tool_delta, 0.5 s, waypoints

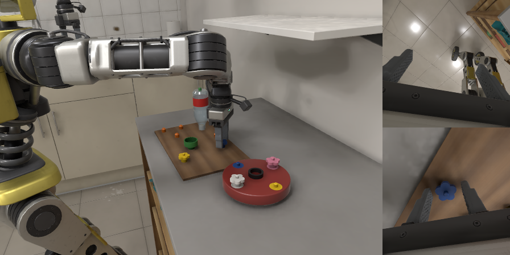R 74 417 841, 0 100 0, -39 0 -92, 50. L -509 127 1255, 0 100 0, 73 0 -69, 110. Base. Camera 450, -3 40 92, 100 7 0

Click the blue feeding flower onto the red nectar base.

R500500506500500499460 L500500500 B500500500
